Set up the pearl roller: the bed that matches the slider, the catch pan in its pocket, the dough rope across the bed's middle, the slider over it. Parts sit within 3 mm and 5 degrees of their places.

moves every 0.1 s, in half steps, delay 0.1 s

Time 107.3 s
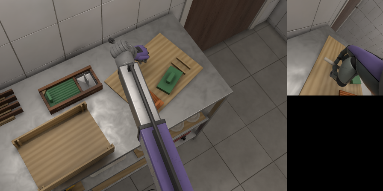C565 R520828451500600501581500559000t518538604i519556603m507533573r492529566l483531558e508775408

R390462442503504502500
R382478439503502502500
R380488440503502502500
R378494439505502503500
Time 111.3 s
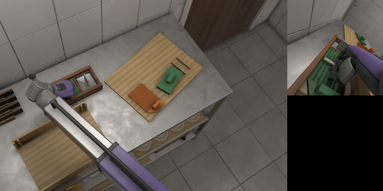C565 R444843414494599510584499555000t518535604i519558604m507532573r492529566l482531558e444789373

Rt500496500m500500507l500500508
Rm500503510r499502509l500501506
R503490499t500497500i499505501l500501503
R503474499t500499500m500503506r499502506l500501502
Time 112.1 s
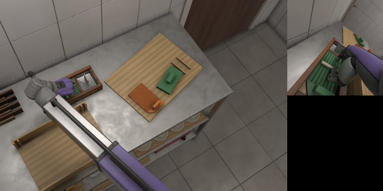C565 R444834414494599510584500555007t518530604i518567605m506536586r491531578l482532569e444780373

R501464498i500499500l500500501
R501480498
hold
hold
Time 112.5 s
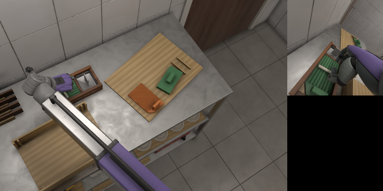C565 R444828413494599510584500555007t518530604i518566605m506536586r491531578l482532570e444776373

hold
Rt500499501i500501502m500500501
Rt500494507i499509510m500505508
Rt502481515i501522515m499521527
Rt499469517i504531512m498552535
Rt498470511i506527504m501560527
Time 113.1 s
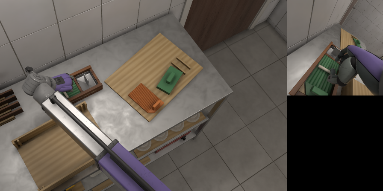C565 R444828413494599510584499555031t519519615i517581618m505547604r491531578l482532570e444776373

Rt497478504i505513500m502547511
Rt498488500i503507498m502525500
hold
Rt499498500
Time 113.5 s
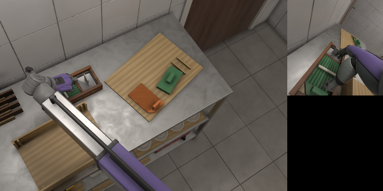C565 R444828413494599510584499555093t516491622i523602619m506603623r491531578l482532570e444776373

R515492502503504502500t499504500i500498501m500496500
R538484503505510503500t499508500i500494502m500492500
R568478505508518505500t500511500i500491503m500489500
R593480507512526508500t500511499i500492502m500489500
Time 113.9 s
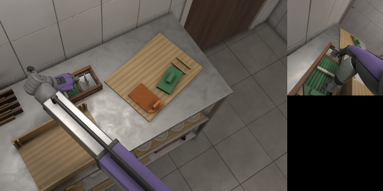C565 R448826414493599512586499551089t515496622i523600620m506599623r491531578l482532570e450774373

R610486511516530508500t500511500i500494502m500489500
R623492512519534507500t500511500i500493501m500489500
R630494512520536506500t500510500i500492501m500488500
R633496511518536505500i500490501m500488500
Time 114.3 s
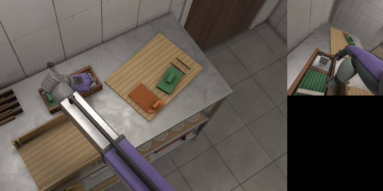C565 R469824417492597524594500533064t515509622i523591622m506585623r491531578l482532570e468774373

R635498512519538503500t500506500i500489500m500495500
R636498513522538502500t500505500i500489500m500496500
R636498513522538502500t500505500i500495500m500497500
R636498513522538500500t500505500i500496500
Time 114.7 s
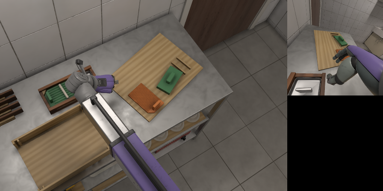C565 R495823420496592539600500509046t515517622i523578623m506577623r491531578l482532570e486776374

R636498513523540498500t500497500i500499500m500499500
R635500515521540497500t500502499i500495500m500497499r500499497l501500499
R632500516521538497500t500498500i500498500m500499500r500500499l500500501
R630500516520538494500t500503500
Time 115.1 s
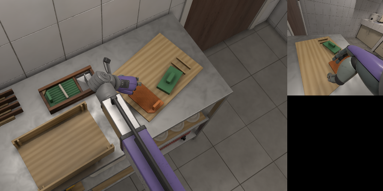C565 R522823423508586551599501483041t515518622i523574623m506573622r491531578l482532569e503779377

R622502514519536493500t500502500i500499500m500499500l500500501
R616504515517534492500t500508499i500496500m500497500r500499496l501500498
R606508516517530492500t499500500i501500500m500501500r501500500l501500501
R600512519514528493500t499500500i500502500
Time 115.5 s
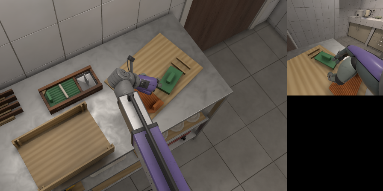C565 R545824426523578557592501462034t515523621i523571623m506572623r491531577l482532569e517783383

R582518519512522493500r500500501l500501502
R561524520508516495500i500501500
R537522516505510496500
hold
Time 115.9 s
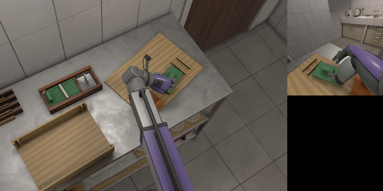C565 R561827430534573559586501449038t515521622i524574623m506574623r491531578l482532570e525788389

R503502502
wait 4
R498500499
hold
hold
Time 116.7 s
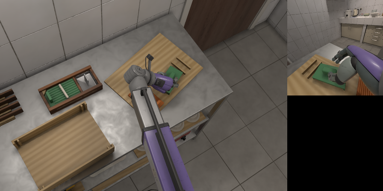C565 R561828430535573559586500448038t515521622i524574623m506574623r491531578l482533570e525789389

R498498499
hold
hold
R506512506
R510526511
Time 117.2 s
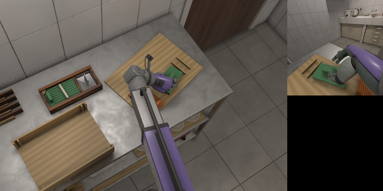C565 R561828430535573559586500448038t515521622i524574623m506574623r491531578l482533570e525789390

R512534515
R509532515t500501500i500498500m500499500
R509530515499498502500
R509526515t501506500i500497500m500498500r500500499l501500500
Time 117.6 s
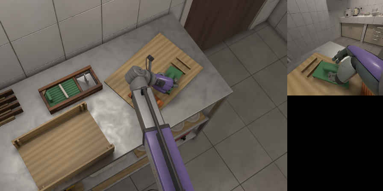C565 R563835434535573559586500448037t515521622i524573623m506574623r491531578l482533570e527795393

R506516509t500501500i500499500m500499500r500501500l501500501
Rr500501500
Rt500506498i499495499m500496499r500499498l500500499
R501498498t500501500i500498500m500499500r500499499l500500501
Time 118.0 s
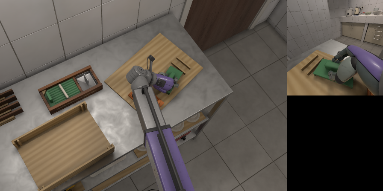C565 R564838435534573559586500449034t515523622i524571623m506572623r491532579l482532571e527797394

Rt500503500i500496500m500496500
Rt500502501m500497500l500500501
Ri500496500m500496500
Rt500503500i500496500m500496500
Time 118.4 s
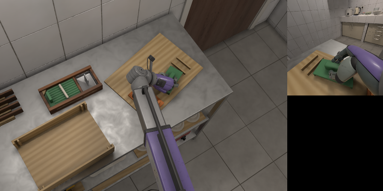C565 R564838435534573559586500449025t515528622i524567623m506568622r491531578l481532571e527797394

Rt500504501i500496500m500496501
Rm500496501
Rt500499500i500501500m500496500
Rt500505498i499497499m500498499l501500500
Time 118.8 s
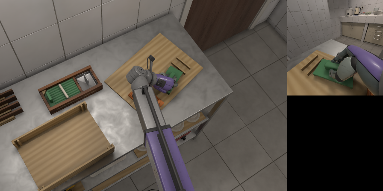C565 R564838435534573559586500449020t515530623i524564623m506564624r491531578l481532570e527797394

Rt501513495i499493498m500495497r500499497l501500498
Rt502520493i499489498m500492496r500499496l502499496
Rt502520492i499490498m499491496r500499496
R501492498t502519493r500499496l502500496
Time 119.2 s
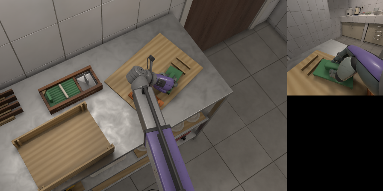C565 R564838435534573559586500449017t515531622i524563623m507564622r492530576l482531568e527797394

R501482498r500499496l502500496
R500468500r500499496
R500456500r500499496l501499496
R499450497r500499496l500499496
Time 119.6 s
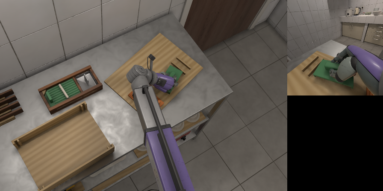C565 R564834435534573559586501449017t515531622i524563623m506564622r492529572l484531563e528793394

R499452497
R501466498r500499496l500500497
R500482500i498490497r500499496
hold
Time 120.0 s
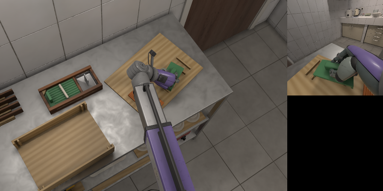C565 R564826435534573559586501449017t515531622i524563623m506564622r492528568l483530558e528787394

hold
Rr500501498l501501499
R498494499
R486474496500496500500
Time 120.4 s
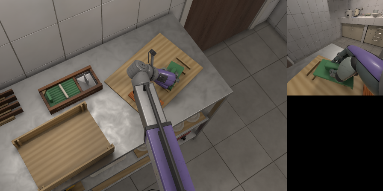C565 R564826435534573559586500449017t515531622i523563623m506563622r492528565l484531557e527787394

R465454492500492500500r500501498
R430450484498482499500
R397458479498474499500
R375472477498466499500
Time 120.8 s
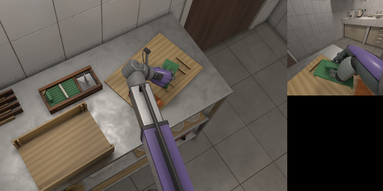C565 R552818433528574561591500458017t515531622i523563623m506563622r492529565l484531556e519780388

R369482475499466502500
R364490475497464501500
R361494476497462501500
R360498474497462501500
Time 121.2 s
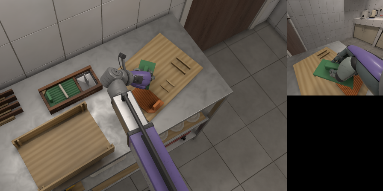C565 R526816428514575565598499480017t515531622i523563623m506563622r492529565l484531556e502778377

R360498474499462502500
R360498474497462501500
R357498475497460501500
R359498476497462501500
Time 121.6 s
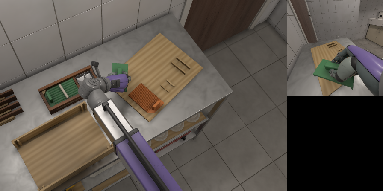C565 R498816424498576565600498505017t515531622i523563623m506563622r492529565l484531556e486777367

R361500476497462501500
R363500477497462501500
R365502478497464501500
R371506479499464502500
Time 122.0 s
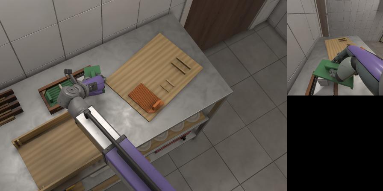C565 R470816419483577561596498529017t515531622i523563623m506563622r492529565l484531556e470777359

R380510480499466502500
R390520482497468501500
R404528484498474499500
R431538489500482500500
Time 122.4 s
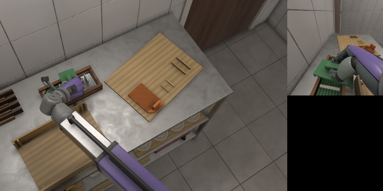C565 R448820416472578556588498547017t515531622i523563623m506563622r492529565l484531556e458780355

R459540493499488502500
R485528498499494502500
hold
hold
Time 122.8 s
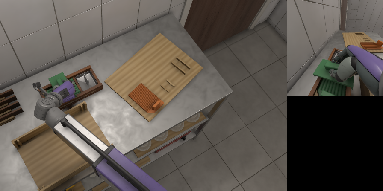C565 R443826415469578554586499552017t515531622i523563623m506563622r492529565l484531556e455785354

hold
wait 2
R504496500
hold
hold
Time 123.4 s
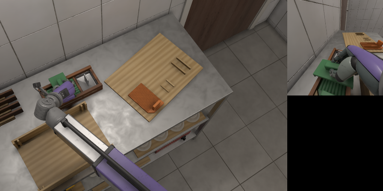C565 R443826415468578554586499552017t515531622i523563623m506563622r492529565l484531556e455785355

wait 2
R502502501
R502508501499498502500
R503510499
R502510497
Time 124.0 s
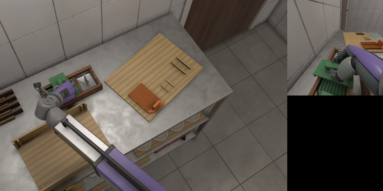C565 R443827415467578554585500552017t515531622i523563623m506563622r492529565l484531556e456786355

R503510495499500502500
R504510493
R507508493502500501500
R507506493505500503500
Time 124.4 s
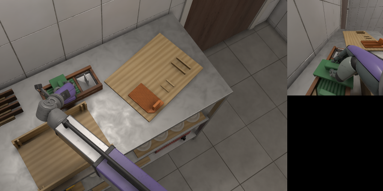C565 R443829414467578553585500552017t515531622i523563623m506563622r492529565l484531556e457788354

R506508494508500505500
R505508496510500506500
R502508497508500505500
R501506498
